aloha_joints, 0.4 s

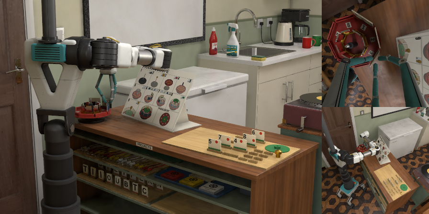R joints 81 25 -81 100 80 -95 155, 584 -16 924, 1 2 -100, 17 -99 -1, 18, tips 0 -16 200, 13 8 199, -13 8 199. Torso joints 363. Base. Camera -1827 -902 1543, 94 24 -25, 24 -97 0
[1.409, 0.430, -1.422, 1.753, 1.396, -1.650, 2.705, 0.10, 0.000, -0.016, 0.200, 0.013, 0.008, 0.199, -0.013, 0.008, 0.199, 0.363, 0.000, 0.000, 0.000]

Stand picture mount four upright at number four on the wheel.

[1.447, 0.597, -1.370, 1.927, 1.482, -1.722, 2.627, 0.10, 0.000, -0.016, 0.200, 0.013, 0.008, 0.199, -0.013, 0.008, 0.199, 0.364, 0.000, 0.000, 0.000]
